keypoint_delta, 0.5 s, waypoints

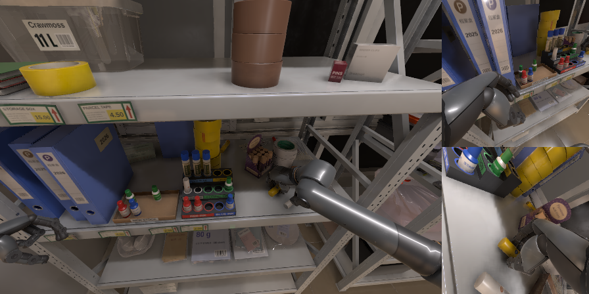R 220 518 446, 15 96 22, -64 -7 76, 20, tips 16 26 123, 25 62 124, 6 63 124, -13 40 63. L -412 430 189, 50 87 -1, -2 0 -100, 35, tips 17 -21 124, 26 -72 125, 6 -73 125, -13 -40 66. Base. Camera 1536, 0 58 81, 100 0 0

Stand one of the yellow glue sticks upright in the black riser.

R500476501490499511509501489t502511498i499495498m500495499r500500495 L500500500500501505500501496t500500500i500500500r500499499 B500500500
